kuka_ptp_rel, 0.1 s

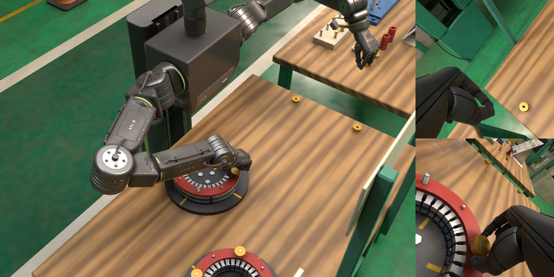R joints 103 72 -122 142 87 -39 -16, 311 -142 77, -1 0 -100, 15 99 0, 18, tips 12 18 104, 14 60 106, 6 38 53, -9 36 47, -18 35 43. L joints 142 88 -125 118 91 -68 14, 453 358 238, 0 0 -100, -95 30 0, 0, tips 12 -35 104, 15 -44 106, 5 -37 57, -8 -34 51, -18 -34 46. Torso joints 713. Base. Camera 801 -907 1172, -42 54 -72, 79 61 -1

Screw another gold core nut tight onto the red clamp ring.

R: GRIP(28.9)
R: SET_index({index_x -0.1, index_y 2.7, index_z 0.0})
R: SET_middle({middle_x 0.0, middle_y -1.0, middle_z 2.0})
R: SET_ring({ring_x 0.0, ring_y 0.0, ring_z -1.0})
R: SET_little({little_x -0.5, little_y -1.5, little_z 4.6})
